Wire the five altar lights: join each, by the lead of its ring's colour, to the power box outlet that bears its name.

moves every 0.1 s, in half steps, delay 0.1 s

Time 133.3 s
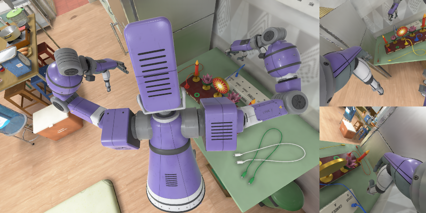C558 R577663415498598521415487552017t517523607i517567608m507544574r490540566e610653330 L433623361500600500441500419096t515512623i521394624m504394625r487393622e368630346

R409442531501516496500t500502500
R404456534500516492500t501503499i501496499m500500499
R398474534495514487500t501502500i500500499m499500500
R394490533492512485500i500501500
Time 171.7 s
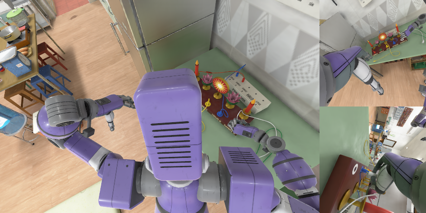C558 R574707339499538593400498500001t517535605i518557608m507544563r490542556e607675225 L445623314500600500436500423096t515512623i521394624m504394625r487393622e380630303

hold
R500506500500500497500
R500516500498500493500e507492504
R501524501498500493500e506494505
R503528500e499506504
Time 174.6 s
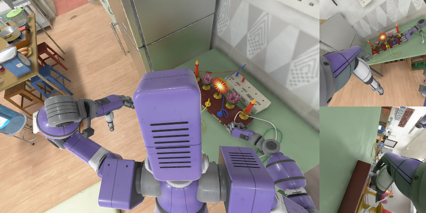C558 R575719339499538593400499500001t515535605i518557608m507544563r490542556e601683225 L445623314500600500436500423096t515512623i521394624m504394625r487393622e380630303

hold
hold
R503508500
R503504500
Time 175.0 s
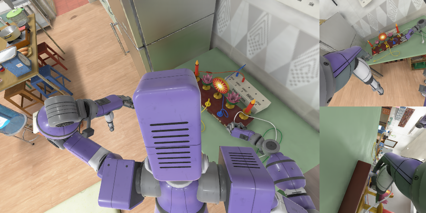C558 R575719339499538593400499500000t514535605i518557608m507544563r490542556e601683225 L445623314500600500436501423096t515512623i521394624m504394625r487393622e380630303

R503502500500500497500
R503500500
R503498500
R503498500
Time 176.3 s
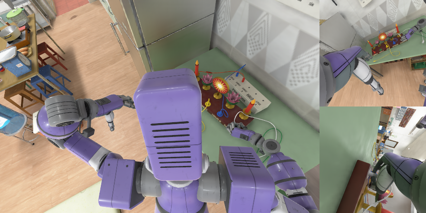C558 R575719339500538593400500500003t516534605i518560609m507544563r490542556e602683225 L445623314500600500436500423096t515512623i521394624m504394625r487393622e380630303

Rt500492501i499509499m500499504r500499504
Rt500488501i498516498m500499506r500498506
Rt499484504i497519500m500500506r500498507
Rt498484510i498517509m500500506r500499506
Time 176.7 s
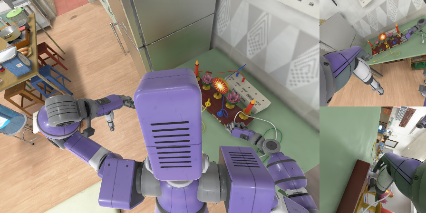C558 R575719339500538593400500500015t516526607i517568608m507543566r490541559e602683225 L445623314500600500436500423096t515512623i521394624m504394625r487393622e380630303

Rt499486513i499510512m500500506
Rt498492509i500505510
Rt500496504i500503505r500500501
Rr500500501
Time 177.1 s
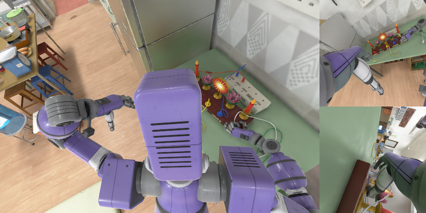C558 R575719339500538593400500500042t514508619i515586619m507543573r490540565e602683225 L445623314500600500436500423096t515512623i521394624m504394625r487393622e380630303

Rt501499500i500501501
hold
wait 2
R499494499499502499500
R500482494494502500500
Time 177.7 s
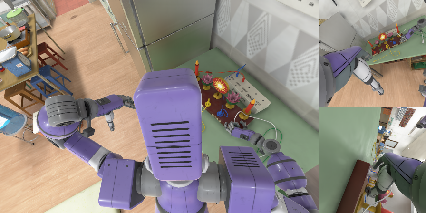C558 R575719339500538593400500500044t515506620i515587621m506543574r490540566e602683225 L445623314500600500436500423096t515512623i521394624m504394625r487393622e380630303

R501474490487504502500
R504474484478508504500e544424505
R502476483469510504500
R501478482465512506500
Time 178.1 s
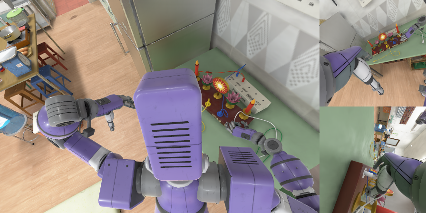C558 R575715337503546589400499503044t515506620i515587621m506543574r490540566e607673225 L445623314500600500436500423096t515512623i521394624m504394625r487393622e380630303

R499480483465512506500
R498484485466512507500
R498484485464512507500
R501484484465512506500
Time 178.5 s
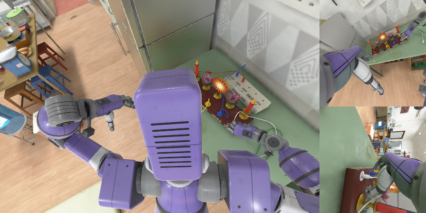C558 R575711333507567574401497512044t515506620i515587621m506543574r490540566e615656229 L445623314500600500436500423096t515512623i521394624m504394625r487393622e380630303

R501484484464512507500
R501484484464512507500
R501484484465512506500
R501484482465514506500
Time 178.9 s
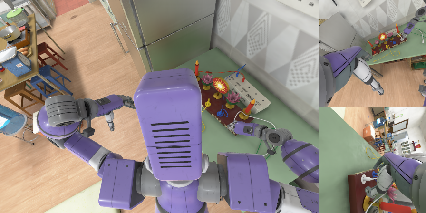C558 R575708329508584554402496521044t515506620i515587621m506543574r490540566e617650233 L445623314500600500436500423096t515512623i521394624m504394625r487393622e380630303

R501484482466512507500
R501484482468510506500
R502484483473510505500
R501484484478508504500
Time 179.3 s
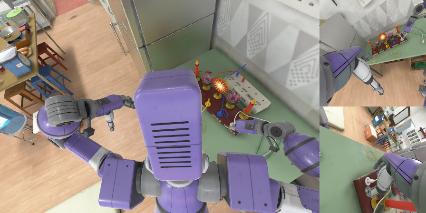C558 R575705324508595532405498530044t515506620i515587621m506543574r490540566e618649236 L445623314500600500436500423096t515512623i521394624m504394625r487393622e380630303

R499488489486504503500
R500496494494502500500
R500500497
hold
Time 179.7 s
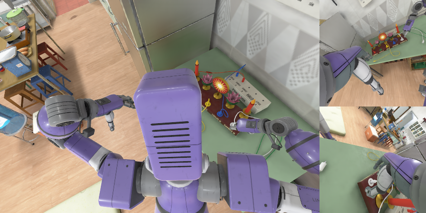C558 R575703321507598521406500534044t515506620i515587621m506543574r490540566e619648237 L445623314500600500436500423096t515512623i521394624m504394625r487393622e380630303

hold
R504492490493498499500t500504494i500494491
R507484477484498499500t501512487i501489487
R511476461477498498500t501512487i501489488
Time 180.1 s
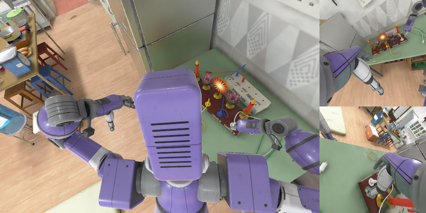C558 R576703320508598519406501533042t515507619i515585619m506543574r490540566e619648237 L445623314500600500436500423096t515512623i521394624m504394625r487393622e380630303

R514474446472498498500t502511492i502490494
R517476431470498503500t501508497i501492498
R519484420472498507500t500500499i500496499
R520498410478498510500t500504499i501493498m500500498r500500498
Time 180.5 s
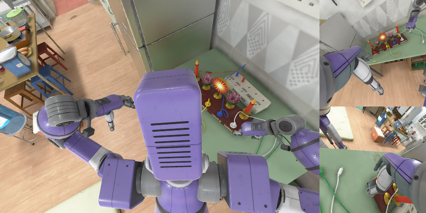C558 R578698309508600502405507531021t516521607i517571607m506543574r490540566e618649234 L445623314500600500436500423096t515512623i521394624m504394625r487393622e380630303

R517514404484500512500t501500500i500499500m499500500r500500501
R511532407487500515500i500500501m500500501r500500501e460512423
R507548418485498516500t501501500i500502501r500500501
R504562436479494514500t500505499i501495499m500500499r500500498
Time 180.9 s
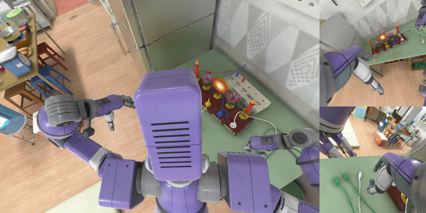C558 R581699292501600490405504530017t517523606i517567607m506543573r490540566e611653218 L445623314500600500436500423096t515512623i521394624m504394625r487393622e380630303

R499572453476490511500t500502500i500501500m500501500r500500499e503504508
R495572473473488508500i500501500m499500500e519510533
R492566488475488504500i499503501m500500501r500500501
R493552499480490501500
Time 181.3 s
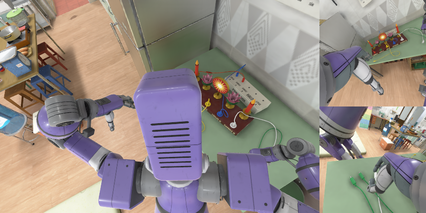C558 R581714278492596473403498525015t517526606i518568607m506544574r490540565e610654218 L445623314500600500436500423096t515512623i521394624m504394625r487393622e380630303

R496538502486494501500
R496522502492496500500
hold
R500500500
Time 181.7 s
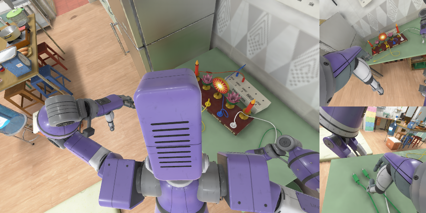C558 R580722278492592462402500519016t517525606i517569608m506544574r490540566e615653227 L445623314500600500436500423096t515512623i521394624m504394625r487393622e380630303

hold
hold
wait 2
R499500501
hold
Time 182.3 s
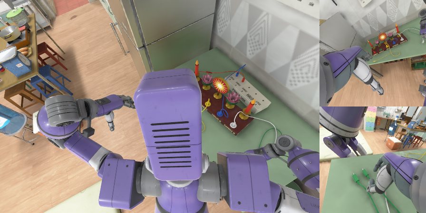C558 R580722278493592462402500519016t517525606i517569608m506544574r490540566e615653227 L445623314500600500436500423096t515512623i521394624m504394625r487393622e380630303

hold
hold
R487502485
R472510472
R472526469
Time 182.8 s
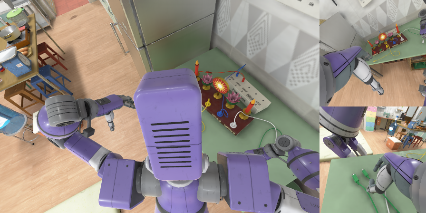C558 R579723277493592462402500519016t517525606i517569608m506544574r490540566e615653227 L445623314500600500436500423096t515512623i521394624m504394625r487393622e380630303

R479542478
R490542491
R497532497
R500518500
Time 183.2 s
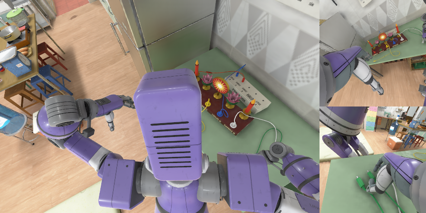C558 R574730272493592462402500519016t517525606i517569608m506544574r490540566e614654225 L445623314500600500436500423096t515512623i521394624m504394625r487393622e380630303

hold
hold
hold
Rt499503500i500497500
Rt500505500i501495500
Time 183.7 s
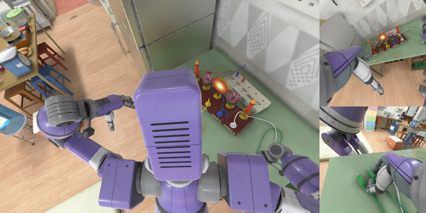C558 R574732272493592462402500519016t518525606i517569607m506544574r490540566e614654226 L445623314500600500436500423096t515512623i521394624m504394625r487393622e380630303

hold
Ri501495500
Ri500495500
Rt499502500i500495500
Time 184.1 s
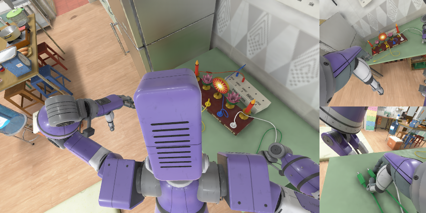C558 R574732272493592462402500519010t518529606i518564608m506544574r490540566e614654226 L445623314500600500436500423096t515512623i521394624m504394625r487393622e380630303

Rt499503500i500495500
Rt499499500i500499500
Rt500506498i501494497m500500499r500500499
Rt501512495i502489494m500500497r500500497
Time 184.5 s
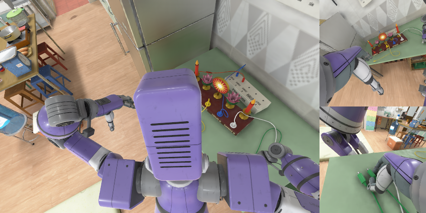C558 R574732272493592462402500519007t518530606i518560608m506544574r490540566e614654226 L445623314500600500436500423096t515512623i521394624m504394625r487393622e380630303

Rt502517493i503486492
Rt501513495i502488494m500500497r500500497
Rt501508498i501493497m500500497r500500497
Rt501505499i501494498m500500497
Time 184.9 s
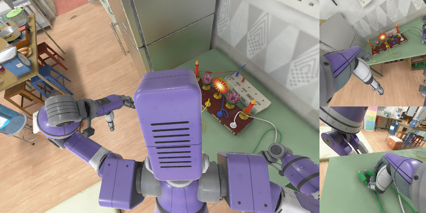C558 R574732272493592462402500519002t517534605i519557607m506543571r490540563e614654226 L445623314500600500436500423096t515512623i521394624m504394625r487393622e380630303

Rt501507498i501493497m500500497r500500497
Rt501509496i502490495m500500497r500501497
R500500500t501511495i502488494m500500497
R497480503t502513494i503487493m500500497r500501497
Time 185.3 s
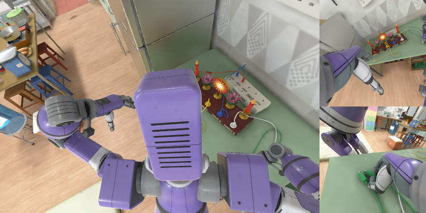C558 R574732272493592462402500519002t517534606i518557608m506544567r490540559e614654226 L445623314500600500436500423096t515512623i521394624m504394625r487393622e380630303

R493456510t502514493i503485492m500500497r500501498e498492490
R484448529500510500500t502511494i502488493r500501498
R475458548500522500500t502507497i502492496m500501498r500501499
R472472558500532500500r500501499
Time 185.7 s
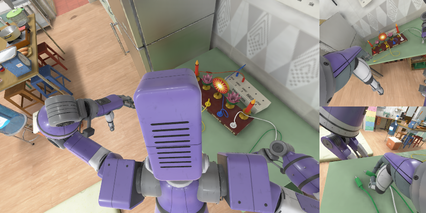C558 R573725275492592462402500522001t516534606i520557608m506544564r490542556e614654225 L445623314500600500436500423096t515512623i521394624m504394625r487393622e380630303

R471486555500538500500m500501499
R474494552503540500500t503508496i499491495
R475498548503540500500t502510495i501489493
R474498549503540500500t502511494i502488492e503496508
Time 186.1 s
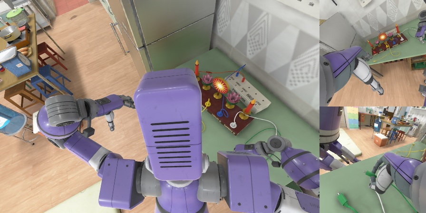C558 R567721287483592466411501545002t516534606i520557609m506545563r490543556e615655228 L445623314500600500436500423096t515512623i521394624m504394625r487393622e380630303

R474500549503538500500t502513493i502486491e506492514
R473504554501538499500t503514492i502485490e510494522
R470508557503536500500t502515492e513494531
R477524552503528500500i503485490
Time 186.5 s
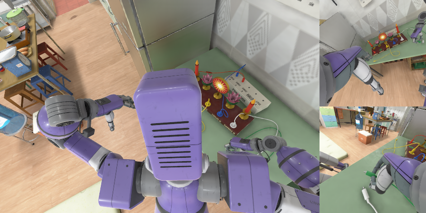C558 R561721298475593472427501568001t516534606i518557608m506545562r490543556e616654231 L445623314500600500436500423096t515512623i521394624m504394625r487393622e380630303

R485544540500516500500
R495548523500506500500
R502542510
R503526500t503513493i502486491
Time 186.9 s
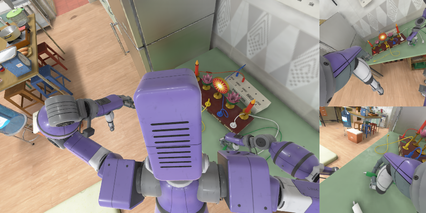C558 R557728306471593476437500578001t514535606i520556608m506545562r490543556e620651243 L445623314500600500436500423096t515512623i521394624m504394625r487393622e380630303

R501510499t503508496i501490494
Rt503505498i501492496
R500500500t502505498
Ri501493496
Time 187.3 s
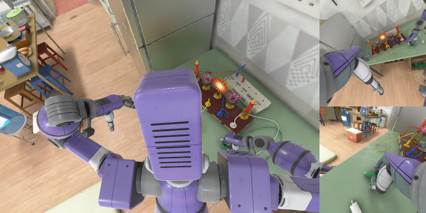C558 R557731307471593477437500578001t514535606i519557608m506545562r490543556e620650246 L445623314500600500436500423096t515512623i521394624m504394625r487393622e380630303

Rt500502499i500497499
Rt500500499i499500500
Rt500499500i500501500
Rt500498500i500501499
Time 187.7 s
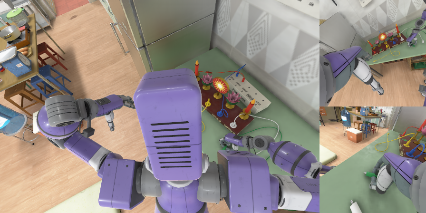C558 R557731307471593477437500578002t514534606i519558609m506545562r490543556e620650246 L445623314500600500436500423096t515512623i521394624m504394625r487393622e380630303

Rt500497500i500502499
Rt500495500i499504499m500500501r500500501
Rt502491500i499510499m500499505r500498505
Rt502494501i499507500m500498507r500497506
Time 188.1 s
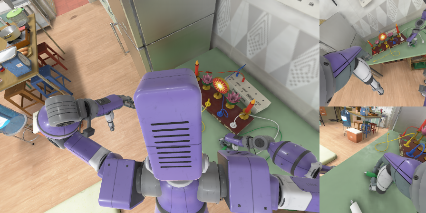C558 R558731307471593477437500578006t514532606i518560608m506545562r490543556e620650246 L445623314500600500436500423096t515512623i521394624m504394625r487393622e380630303

Rt502497500m500498508r500497507
Rt502502500m500500506r500499506
Rm500501505
hold
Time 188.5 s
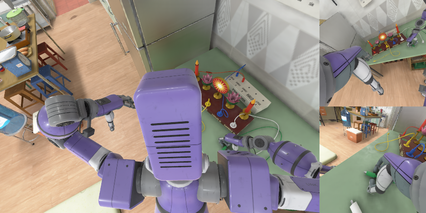C558 R558731307471593477437500578015t516525606i517568608m506543571r490540563e620650246 L445623314500600500436500423096t515512623i521394624m504394625r487393622e380630303

hold
R500498500
R500480500
R500458500
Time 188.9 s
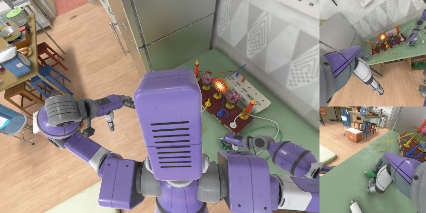C558 R558731307472593477437500578014t517527606i517568608m506544574r490540565e620650246 L445623314500600500436500423096t515512623i521394624m504394625r487393622e380630303

R516450485500504500500
R535456467499510501500e467528402
R553474451499516501500e455522389
R561490445499518501500
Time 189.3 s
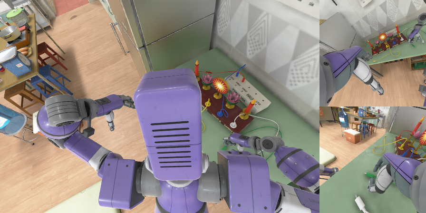C558 R562722302470593478441500581014t517527606i517568608m506544574r490540565e616655231 L445623314500600500436500423096t515512623i521394624m504394625r487393622e380630303

R564498442499520501500
R561502445497518503500
R552506452497514503500
R539510466499510501500
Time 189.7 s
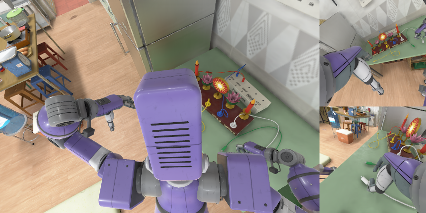C558 R575721291466592482452500588014t517527606i517568608m506544574r490540565e604657210 L445623314500600500436500423096t515512623i521394624m504394625r487393622e380630303

R522508482
R508504494
hold
hold
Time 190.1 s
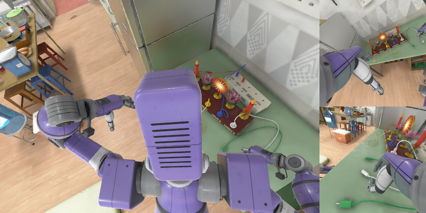C558 R579722287465592483455500589014t517527606i517568608m506544574r490540565e600658205 L445623314500600500436500423096t515512623i521394624m504394625r487393622e380630303

R486502501500494500500
R473504503500486500500
R463508505500478500500
R462514506500474500500
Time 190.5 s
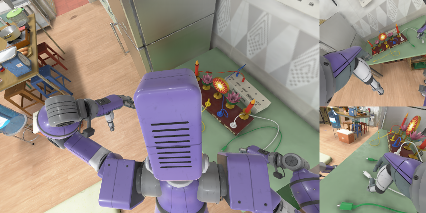C558 R576723287466592480450500586014t517527606i517568608m506544574r490540565e601658207 L445623314500600500436500423096t515512623i521394624m504394625r487393622e380630303

R471526506500480500500e527498536
R482538502500488500500
R492538500
R497528500
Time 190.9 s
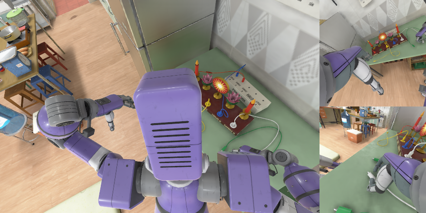C558 R570729288469592476439500579014t517527606i517568608m506544574r490540566e607658214 L445623314500600500436500423096t515512623i521394624m504394625r487393622e380630303

R500516500
hold
hold
Rt500501501i500497500
Rt500504500i500495500
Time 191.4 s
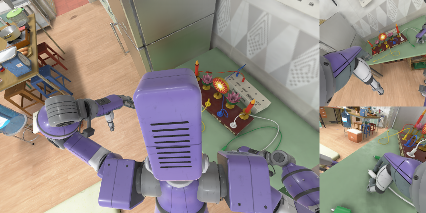C558 R570732288469592476439500579014t517527606i517567608m506544574r490540566e607659215 L445623314500600500436500423096t515512623i521394624m504394625r487393622e380630303

hold
Ri501495500
Rt500502500i501495500
Rt500502500i501495500
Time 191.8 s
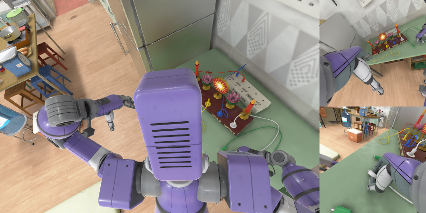C558 R570732288469592476439500579007t518531606i518562608m506544574r490540566e607659215 L445623314500600500436500423096t515512623i521394624m504394625r487393622e380630303

Rt499502500i500495500
Rt500501500i500498499
Rt500507497i501493496m500500497r500501498
Rt501513494i502489493r500500497
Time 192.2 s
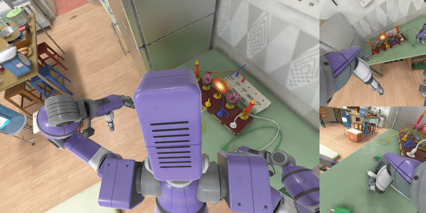C558 R570732288469592476439500579005t518532606i518559608m506544574r490540565e607659215 L445623314500600500436500423096t515512623i521394624m504394625r487393622e380630303

Rt501512494m500500497
Rt501508497i501492496m500500497r500500497
Rt501505499i501494498m500500497r500500497
Rm500500497
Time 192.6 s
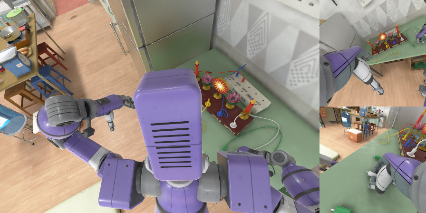C558 R570732288469592476439500579001t517534605i518558607m507544570r490540562e607659215 L445623314500600500436500423096t515512623i521394624m504394625r487393622e380630303

Ri501493497m500500497r500501497
R501498501t502507497i502491495m500500497
R507476504503498500500t502509496i502489494m500500497r500501497
R509452511507498501500t502508496i502490494m500500497
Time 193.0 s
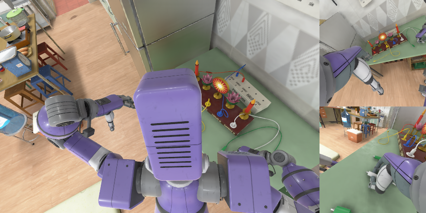C558 R571731288469592476439500579002t517534606i518558608m507544566r490541558e607659215 L445623314500600500436500423096t515512623i521394624m504394625r487393622e380630303

R504438531514500502500t501505498i501493496m500500497r500501498
R493436553523500505500m500501498
R482440570529500504500r500501499e509512519
R475450575530498506500i502492496r500501499e516512530
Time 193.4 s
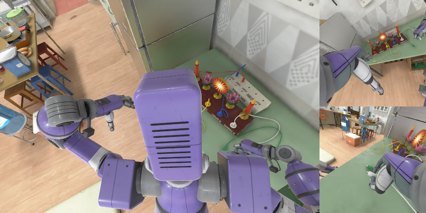C558 R570719297467594488439489578002t517534606i518558608m507544563r490542556e606660214 L445623314500600500436500423096t515512623i521394624m504394625r487393622e380630303

R471456576533498506500t502505498i502493496e516516536
R471462576534498504500t502506497i502492495e514518535
R471464574533500503500t502508496i501490494e514518535
R469464572534498501500t502510495i502489493e516514539
